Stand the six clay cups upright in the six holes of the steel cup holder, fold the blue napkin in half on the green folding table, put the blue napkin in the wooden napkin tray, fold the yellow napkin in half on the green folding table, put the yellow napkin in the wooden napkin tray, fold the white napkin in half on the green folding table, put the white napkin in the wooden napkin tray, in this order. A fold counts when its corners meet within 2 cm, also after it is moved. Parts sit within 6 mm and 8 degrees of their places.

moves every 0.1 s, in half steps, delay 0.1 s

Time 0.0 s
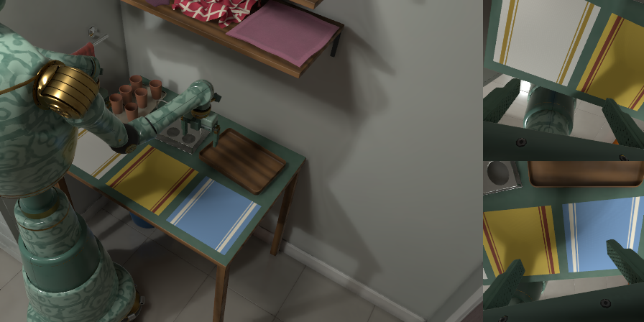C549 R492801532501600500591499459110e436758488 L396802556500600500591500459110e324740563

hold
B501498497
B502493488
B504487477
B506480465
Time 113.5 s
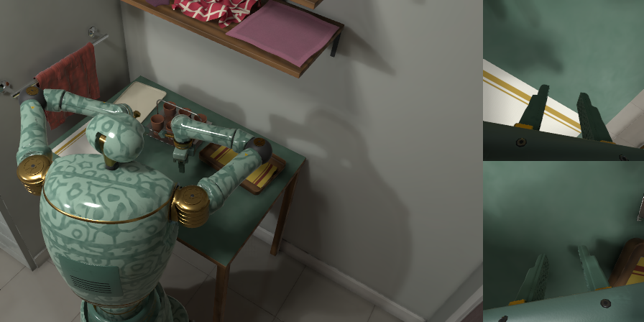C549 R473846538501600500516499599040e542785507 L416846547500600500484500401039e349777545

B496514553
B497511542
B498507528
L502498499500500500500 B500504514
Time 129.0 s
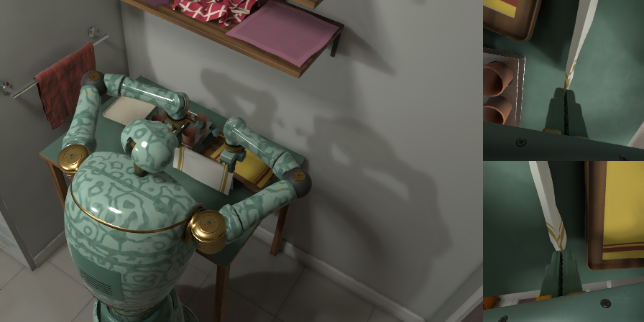C549 R525832521500600501550499587002e570778469 L474831550500600501450501413002e398769561

B502489459
B502492470
B501496484
hold
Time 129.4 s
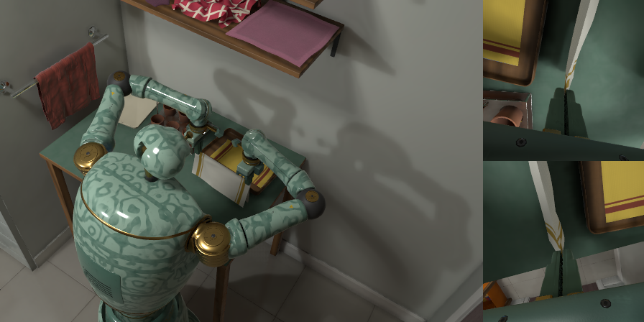C549 R539832509500600501559499581002e579778450 L491831544500600501441501419002e420769563

hold
hold
hold
hold
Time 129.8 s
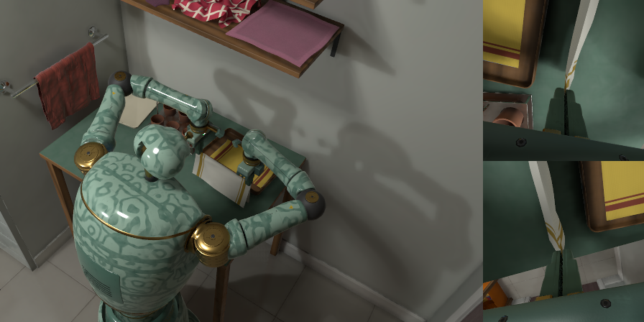C549 R538832509500600501559499581002e579778449 L491831544500600501441501419002e421769563

L498498500
hold
hold
hold
hold
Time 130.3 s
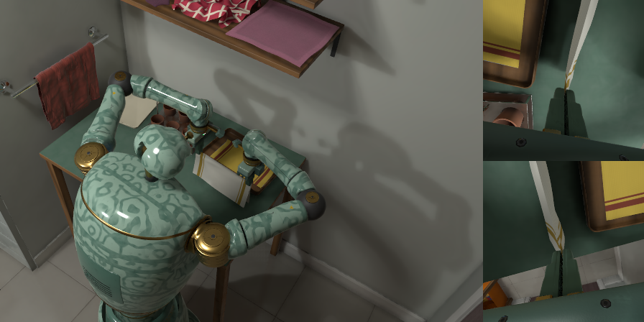C549 R538832509500600501559499581002e579778449 L491831544500600501441501419002e421769563

hold
hold
R498508516500502500500 L502508519501502502500
R502514535 L505514540
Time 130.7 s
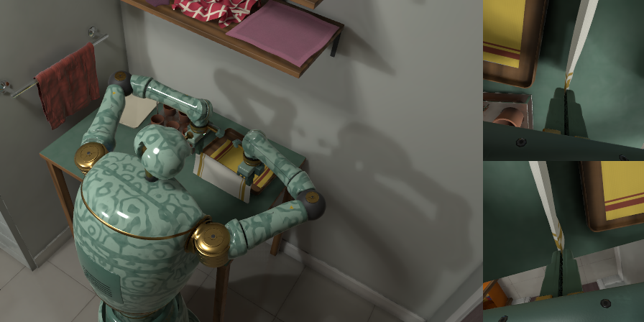C549 R538832509500600501559499581002e578778450 L491831544500600501441501419002e421769563

R516518555500502498500 L519518558503502503500
R532514563503502497500 L534514566506502501500
R542510565505502497500 L545512564508502502500
R546510564507500497500 L546510564510500500500
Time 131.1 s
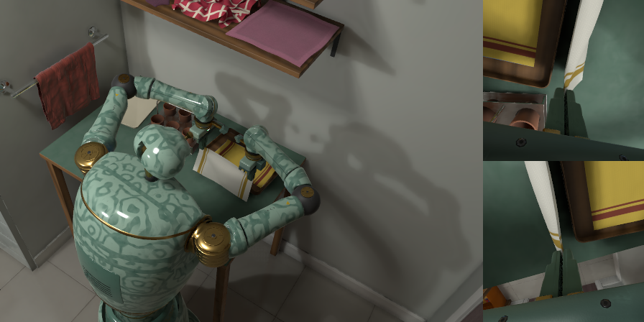C549 R542835519501600501560499580002e576781456 L495834555498600503440501420002e424772563

R547514560507500496500 L545514562510500500500
R546520558 L543520560510500500500
R541526555505500495500 L541528553508500500500
R538534550507500496500 L538534550509500498500
